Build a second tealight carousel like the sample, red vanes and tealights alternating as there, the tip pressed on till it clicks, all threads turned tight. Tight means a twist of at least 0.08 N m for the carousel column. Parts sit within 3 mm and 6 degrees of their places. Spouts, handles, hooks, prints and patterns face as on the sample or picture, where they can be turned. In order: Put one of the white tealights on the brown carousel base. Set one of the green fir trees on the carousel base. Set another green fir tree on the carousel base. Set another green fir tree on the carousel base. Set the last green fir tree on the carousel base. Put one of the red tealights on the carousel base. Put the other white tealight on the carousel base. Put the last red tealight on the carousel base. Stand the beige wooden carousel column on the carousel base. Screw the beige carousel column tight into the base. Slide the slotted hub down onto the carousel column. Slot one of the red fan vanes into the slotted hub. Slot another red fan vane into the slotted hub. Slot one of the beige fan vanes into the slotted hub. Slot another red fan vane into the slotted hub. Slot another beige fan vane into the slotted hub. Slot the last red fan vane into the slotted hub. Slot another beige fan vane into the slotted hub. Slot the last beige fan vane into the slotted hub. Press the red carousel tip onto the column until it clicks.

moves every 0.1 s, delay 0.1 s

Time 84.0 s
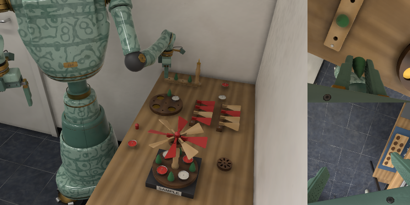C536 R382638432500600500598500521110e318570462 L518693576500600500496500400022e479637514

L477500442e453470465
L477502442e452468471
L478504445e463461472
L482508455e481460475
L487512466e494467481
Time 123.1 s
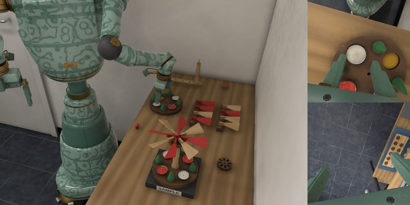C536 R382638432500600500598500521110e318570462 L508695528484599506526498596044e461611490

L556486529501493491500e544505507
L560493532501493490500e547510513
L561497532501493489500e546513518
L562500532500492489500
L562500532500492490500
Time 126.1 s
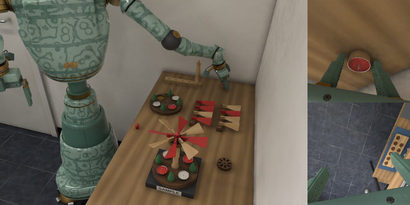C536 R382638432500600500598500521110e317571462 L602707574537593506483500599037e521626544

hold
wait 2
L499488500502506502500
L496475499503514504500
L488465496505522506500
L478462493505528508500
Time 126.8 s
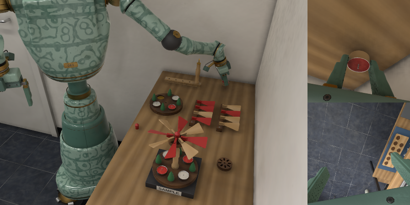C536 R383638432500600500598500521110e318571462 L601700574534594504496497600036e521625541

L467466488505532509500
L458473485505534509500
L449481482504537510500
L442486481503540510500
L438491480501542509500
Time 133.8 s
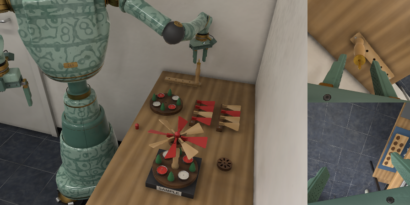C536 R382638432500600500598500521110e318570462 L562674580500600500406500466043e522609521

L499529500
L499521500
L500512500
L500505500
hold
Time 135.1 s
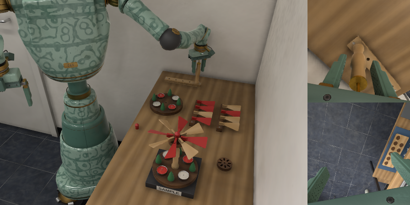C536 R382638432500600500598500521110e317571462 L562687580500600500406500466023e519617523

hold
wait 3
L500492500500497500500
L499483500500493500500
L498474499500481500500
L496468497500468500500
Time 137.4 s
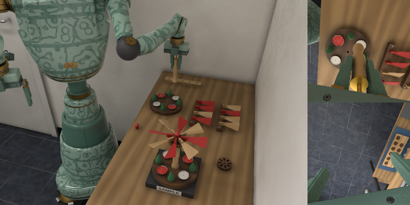C536 R382638432500600500598500521110e318570462 L527663543500600501597500477023e474614493

L479528479499452501500
L485532485499455501500
L491532491499460500500
L496525496499473500500
L498517499500487500500
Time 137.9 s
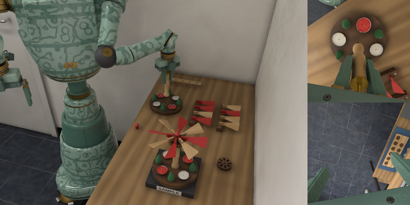C536 R382638432500600500598500521110e318570462 L517677533500600500583500556023e453625500

L499509501500495500500
L500503501
hold
hold
L501501500
L503502500501500500500
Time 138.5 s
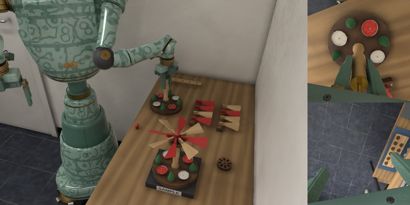C536 R382638432500600500598500521110e317570462 L517682533500600500576500566023e451628502

L503503500502500500500
L501504500
L500505500
L500506501
L500506501
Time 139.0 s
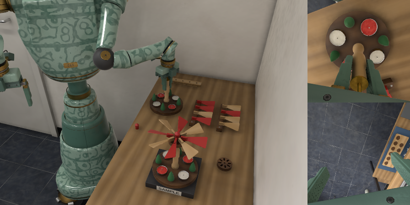C536 R382638432500600500598500521110e317571462 L518684533500600502576499566023e451629503

L500506500
L500504500
hold
hold
L500502500499514501500
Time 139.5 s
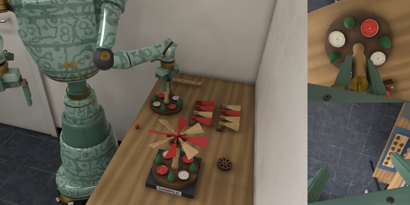C536 R382638432500600500598500521110e317570462 L518686533500600502575499566023e451630504

L500501500498530501500e504496495
L500501500498543500500
L500501500499550500500e500501500
L500501500500554500500
L500501500500555500500e500500500
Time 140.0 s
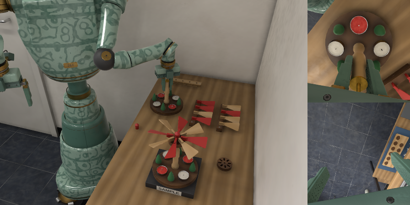C536 R382638432500600500598500521110e318571462 L518686533500600500599500516023e451630503

L500501500500555500500e501496497
L500501500500555500500
L500501500499555500500
L500501500499555499500e499501500
L500501500499555499500e501496496
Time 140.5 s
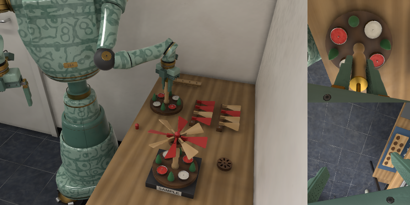C536 R382638432500600500598500521110e317570462 L518686533499600500568501427023e451630504

L500501500500555499500
L500501500500555500500
L500501500499555500500e500501500
L500501500499555500500e502496496
L500501500499555499500
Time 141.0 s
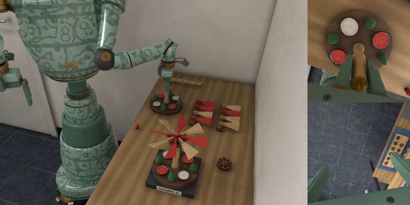C536 R382638432500600500598500521110e317571462 L518686533499600500477500403023e451630504

L500501500499555500500e498504504
L500501501499555500500e501500499
L500501501500555500500e502497496
L500501500500554500500
L500501500500545500500
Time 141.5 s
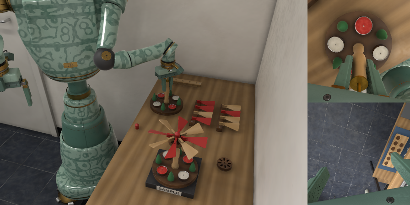C536 R382638432500600500598500521110e317571462 L518686533500600500406500465023e452629503

L500501501500533500500
L500501501500518500500
hold
hold
hold
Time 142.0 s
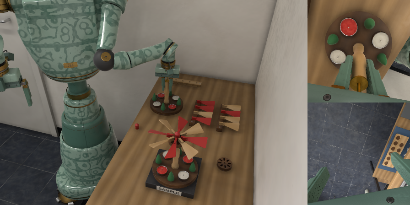C536 R382638432500600500598500521110e317571462 L518686533499600500401499515023e451631505

L500501500499498499511
L500500500499496499500e500497498
L501500501500488500500
L501499501500479500500
L500499500500464500500
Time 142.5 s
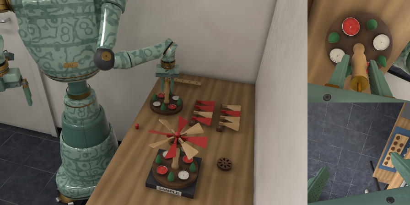C536 R382638432500600500598500521110e317570462 L518686533500600500400500502034e451630504

L500499500500450500500
L500500501500444501500
L500500501500443501500e505492492
L500500501500443500500
L500499500500442500500
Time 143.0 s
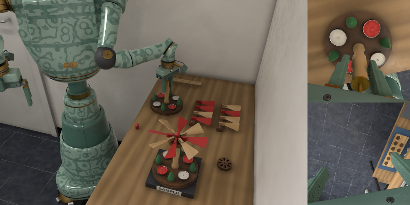C536 R382638432500600500598500521110e317570462 L518686533500600500437500423034e453627502

L500499500500442501500
L500499500500442501500e506491492
L500500501500443500500
L500500501500443500500
L500500500500443501500e505491493
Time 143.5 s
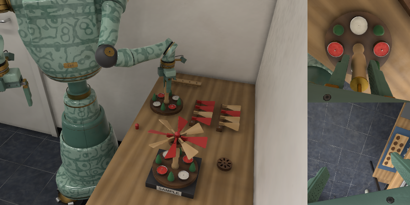C536 R382638432500600500598500521110e317571462 L518686533500600500535500406034e454624498

L500500500500442501500
L500499500500443501500
L500499500500443500500
L500499501500443500500e506490494
L500500500499442501500
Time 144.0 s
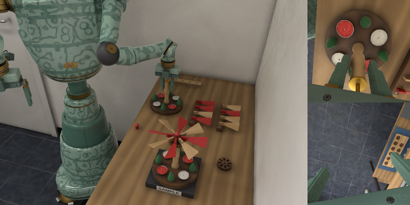C536 R382638432500600500598500521110e317571462 L518686533500600500598500482034e457620495

L500500500499442501500
L500500501500443501500
L500499501500443501500
L500499500500442501500e507490494
L500500500500442501500
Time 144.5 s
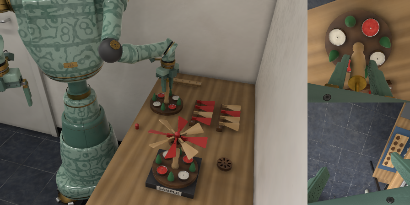C536 R382638432500600500598500521110e318570462 L518686533500600499565500576034e460615492

L500500500500443501500
L500500501500443500500e507490495
L500499501500443500500
L500499500500442501500
L500500500499444501500
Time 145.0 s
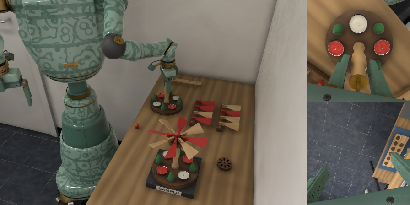C536 R382638432500600500598500521110e317571462 L518686533500600500468500595034e463610489

L501500500499455500500
L500499501500468500500
L500499501500482500500
L500500500
hold
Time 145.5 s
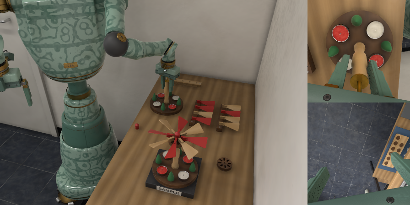C536 R382638432500600500598500521110e317571462 L518686533500600500419501558034e466607488

hold
L500499500500500500480
hold
hold
hold
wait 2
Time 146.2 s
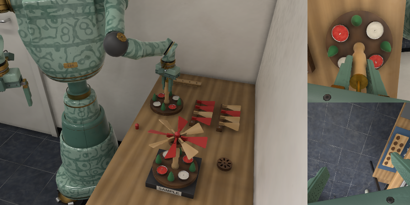C536 R382638432500600500598500521110e317571462 L518686533500600500419500559023e466607488

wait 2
L500501500500514500500
L500501500500530500500
L500501500500543499500e494506503
L500501499501550499500
L500502499501554499500
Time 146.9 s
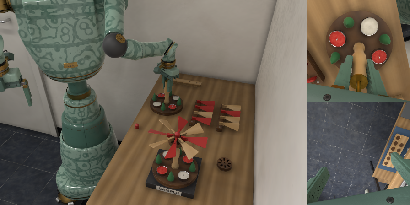C536 R382638432500600500598500521110e317571462 L518686533500600500445500584023e465608489

L499502499500555500500
L499502499500555500500
L499502499500554500500e493508503
L498502499500554500500
L498502499501555500500
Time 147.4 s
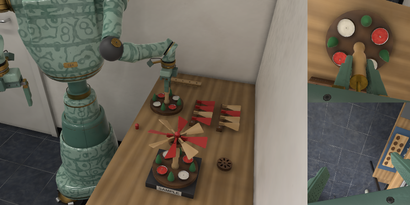C536 R382638432500600500598500521110e318570462 L518686532500600500538500592023e461613491

L498502499501555499500e493505503
L497502500500555499500e499497498
L497502500500555500500
L497502500501555500500e498502502
L497502501501555500500e500497499
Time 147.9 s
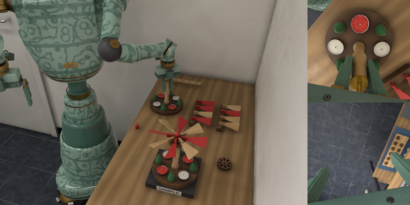C536 R382638432500600500598500521110e317571462 L518686532500600500598500519023e459614492

L497502501500555500500
L498502501500555500500e498502501
L498502502501553500500e502497498
L498502502501544500500
L498502502500532500500
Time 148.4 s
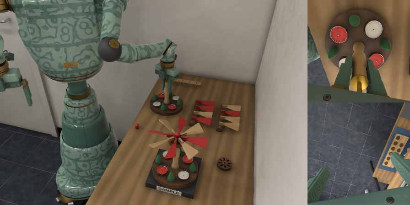C536 R382638432500600500598500521110e317570462 L517686532500600500571500429023e460613491

L498502502500518500500
hold
hold
hold
L498501501500498501511
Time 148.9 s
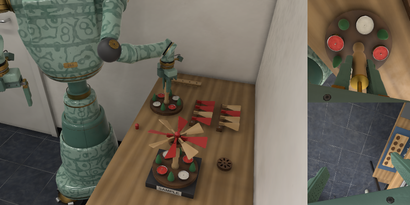C536 R382638432500600500598500521110e317570462 L517686532500600500546500411023e459614492

L498500501500495501500
L500499501500488500500e504495497
L500499501500479500500
L500500500500464501500
L501500500500451501500
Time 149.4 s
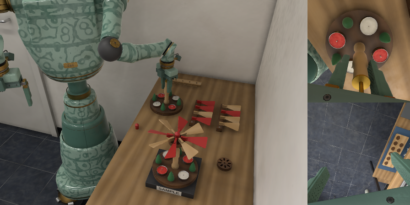C536 R382638432500600500598500521110e317571462 L517686532500600500561500420034e460613491

L501499500500444500500
L501499501500443500500e507489495
L501499501500443501500
L500500500500443501500
L500500500500443500500
